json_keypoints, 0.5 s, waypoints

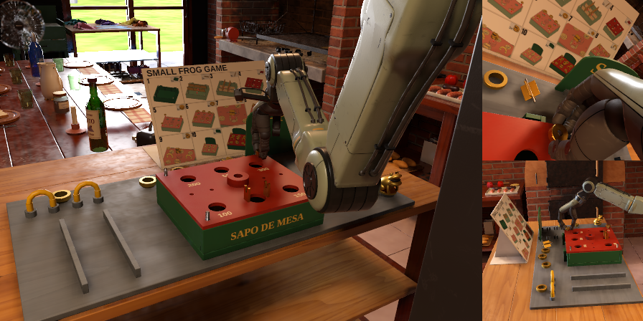R 691 -48 111, 0 1 -100, 98 -19 0, 19, tips 19 37 149, 30 76 149, 8 75 150, -13 50 68. Base. Camera -285 308 522, 88 -27 -39, -28 -96 3
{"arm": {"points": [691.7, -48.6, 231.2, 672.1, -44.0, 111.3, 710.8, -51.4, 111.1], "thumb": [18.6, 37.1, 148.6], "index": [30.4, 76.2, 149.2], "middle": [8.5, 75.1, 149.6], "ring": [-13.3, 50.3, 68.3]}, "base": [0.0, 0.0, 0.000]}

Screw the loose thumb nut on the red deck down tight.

{"arm": {"points": [692.9, -47.9, 231.2, 685.7, -39.1, 111.1, 700.4, -57.1, 111.2], "thumb": [22.4, 49.1, 145.5], "index": [29.8, 71.9, 148.6], "middle": [8.2, 69.6, 147.7], "ring": [-13.3, 52.3, 67.4]}}
